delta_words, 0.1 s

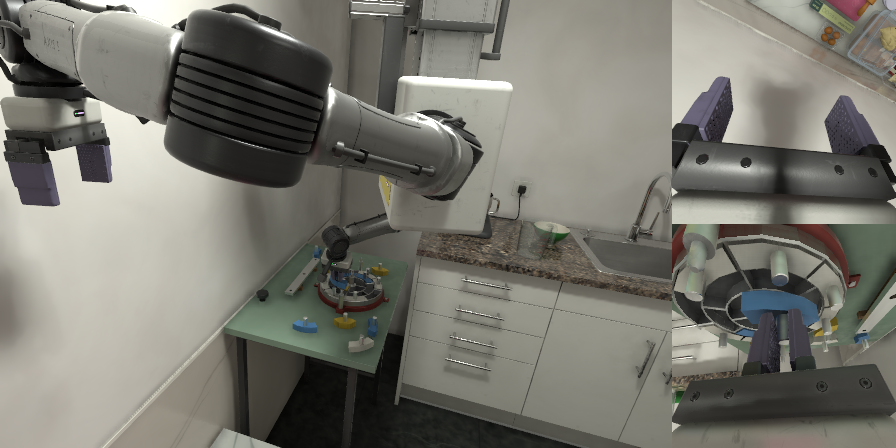R 46 649 1178, 11 93 36, -95 0 30, 13. L -327 145 466, 0 100 0, -3 0 -100, 94. Base. Camera 1572, 2 36 93, 100 -6 0

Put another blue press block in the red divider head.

R down 6 tipaway 0 close 13 L right 0 B500500500
